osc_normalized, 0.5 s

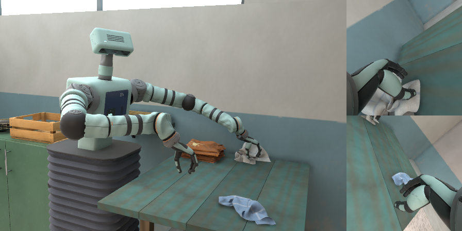R 526 -195 936, 0 0 -100, 88 48 0, 23, tips 13 22 104, 18 57 106, 4 57 105. L 670 440 845, 7 5 -100, -81 -58 -9, 39, tips 13 -13 105, 18 -65 105, 3 -65 105. Base. Camera 926 -1256 1324, -39 91 -16, 92 40 3

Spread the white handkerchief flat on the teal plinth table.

[0.000, 0.000, 0.000, 0.000, 0.000, 0.000, 0.44, 0.000, 0.000, 0.000, 0.000, 0.000, 0.000, 0.000, 0.000, 0.000, 0.005, -0.009, -0.053, 0.000, 0.000, 0.000, 0.02, 0.000, 0.000, 0.000, 0.000, 0.000, 0.000, 0.000, 0.000, 0.000, 0.000, 0.000, 0.000]
